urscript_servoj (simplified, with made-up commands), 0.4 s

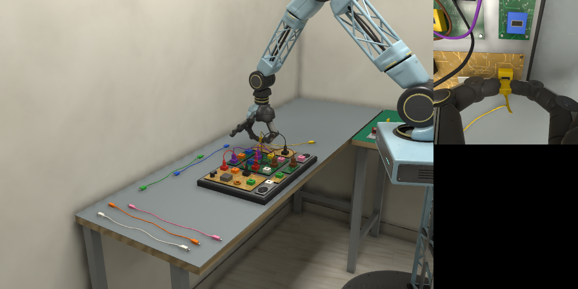R joints 23 38 -7 110 3 29 -7, 609 -319 62, 2 -7 -100, 91 -40 5, 10, tips 0 -19 157, 30 126 155, 0 15 159, -30 126 156. Torso joints 497. Base. Camera 443 1474 739, 18 -92 -36, -98 -19 -3
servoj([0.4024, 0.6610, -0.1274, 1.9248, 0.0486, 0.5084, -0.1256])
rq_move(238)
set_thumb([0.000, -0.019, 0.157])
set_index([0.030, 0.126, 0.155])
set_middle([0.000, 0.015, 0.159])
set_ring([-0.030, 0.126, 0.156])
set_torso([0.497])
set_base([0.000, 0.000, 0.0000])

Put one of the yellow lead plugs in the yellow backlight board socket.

servoj([0.4035, 0.6841, -0.1247, 1.9181, 0.0508, 0.4922, -0.1253])
rq_move(255)
set_thumb([0.000, 0.003, 0.143])
set_middle([0.000, -0.018, 0.135])
set_base([0.000, 0.000, 0.0001])
